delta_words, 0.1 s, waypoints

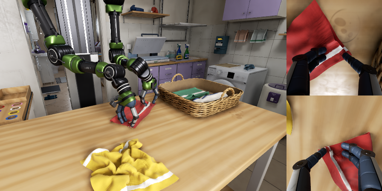R -72 366 602, 0 100 0, -77 0 63, 38, tips 0 -29 146, 12 26 146, -12 26 147. L 37 366 826, 0 100 -1, 90 1 43, 40, tips 0 30 145, 12 -28 146, -12 -28 146. Base. Camera 1263, 0 36 93, 100 0 0

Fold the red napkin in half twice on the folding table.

R right 5 down 2 near 4 tipaway 0 open 17t500492500i500509500m500507500 L right 6 down 1 away 3 tipleft 1 open 19t500513500i500494500m500495500 B500499500
